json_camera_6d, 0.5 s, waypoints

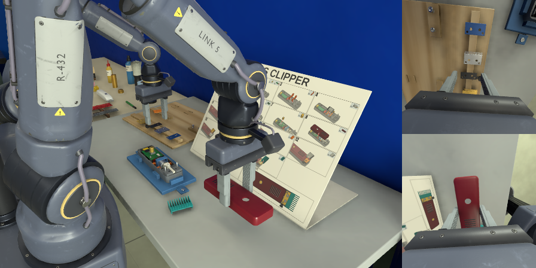R 68 113 610, 3 90 44, -80 29 -53, 49. L -151 -54 1075, 3 90 44, -76 30 -57, 55. Base. Camera 469, -3 -90 -44
{"right": {"position": [0.068, 0.113, 0.610], "rotation": [0.603, 0.334, -0.725, -0.797, 0.288, -0.531], "gripper": 0.049}, "left": {"position": [-0.151, -0.054, 1.075], "rotation": [0.646, 0.318, -0.694, -0.763, 0.304, -0.571], "gripper": 0.055}, "base": [0.000, 0.000, 0.000]}

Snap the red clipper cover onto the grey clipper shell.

{"right": {"position": [0.034, 0.089, 0.650], "rotation": [0.942, 0.126, -0.312, -0.335, 0.426, -0.840], "gripper": 0.041}, "left": {"position": [-0.150, -0.054, 1.075], "rotation": [0.646, 0.318, -0.694, -0.763, 0.305, -0.570], "gripper": 0.056}, "base": [0.000, 0.000, 0.000]}
